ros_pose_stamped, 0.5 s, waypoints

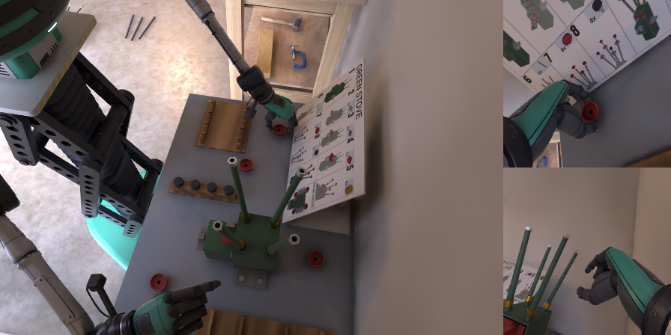R 430 -360 273, 75 58 -30, 38 -2 92, 20, tips 15 23 124, 15 71 125, 7 43 74, -10 40 66, -21 39 60. L 511 204 18, 0 1 -100, -100 1 0, 36, tips 15 -20 124, 24 -72 125, 6 -71 125, -10 -40 61, -21 -39 54. Base. Camera 511 -445 883, -7 49 -87, 99 17 2
right_pose: {position: {x: 0.4298, y: -0.3597, z: 0.2727}, orientation: {x: 0.444, y: 0.672, z: 0.561, w: 0.191}}
right_gripper: {position: 0.0196}
right_thumb: {thumb_x: 0.0149, thumb_y: 0.0226, thumb_z: 0.1245}
right_index: {index_x: 0.0149, index_y: 0.0711, index_z: 0.1250}
right_middle: {middle_x: 0.0065, middle_y: 0.0434, middle_z: 0.0741}
right_ring: {ring_x: -0.0098, ring_y: 0.0397, ring_z: 0.0661}
right_little: {little_x: -0.0211, little_y: 0.0389, little_z: 0.0597}
left_pose: {position: {x: 0.5111, y: 0.2042, z: 0.0183}, orientation: {x: -0.703, y: 0.711, z: 0.006, w: 0.003}}
left_gripper: {position: 0.0365}
left_thumb: {thumb_x: 0.0153, thumb_y: -0.0197, thumb_z: 0.1244}
left_index: {index_x: 0.0242, index_y: -0.0717, index_z: 0.1253}
left_middle: {middle_x: 0.0060, middle_y: -0.0707, middle_z: 0.1250}
left_ring: {ring_x: -0.0097, ring_y: -0.0398, ring_z: 0.0607}
left_little: {little_x: -0.0210, little_y: -0.0394, little_z: 0.0545}
base: {forward: 0.0000, left: 0.0000, turn_left: 0.000}

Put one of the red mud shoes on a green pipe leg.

right_pose: {position: {x: 0.4297, y: -0.3597, z: 0.2727}, orientation: {x: 0.444, y: 0.672, z: 0.561, w: 0.191}}
right_gripper: {position: 0.0198}
right_thumb: {thumb_x: 0.0148, thumb_y: 0.0227, thumb_z: 0.1245}
right_index: {index_x: 0.0148, index_y: 0.0708, index_z: 0.1250}
right_middle: {middle_x: 0.0065, middle_y: 0.0435, middle_z: 0.0743}
right_ring: {ring_x: -0.0098, ring_y: 0.0398, ring_z: 0.0661}
right_little: {little_x: -0.0209, little_y: 0.0388, little_z: 0.0598}
left_pose: {position: {x: 0.5164, y: 0.1857, z: 0.0750}, orientation: {x: -0.690, y: 0.724, z: -0.008, w: 0.000}}
left_gripper: {position: 0.0218}
left_thumb: {thumb_x: 0.0163, thumb_y: -0.0403, thumb_z: 0.1199}
left_index: {index_x: 0.0232, index_y: -0.0617, index_z: 0.1233}
left_middle: {middle_x: 0.0060, middle_y: -0.0608, middle_z: 0.1220}
left_ring: {ring_x: -0.0097, ring_y: -0.0411, ring_z: 0.0571}
left_little: {little_x: -0.0212, little_y: -0.0408, little_z: 0.0517}
base: {forward: 0.0000, left: 0.0002, turn_left: 0.000}
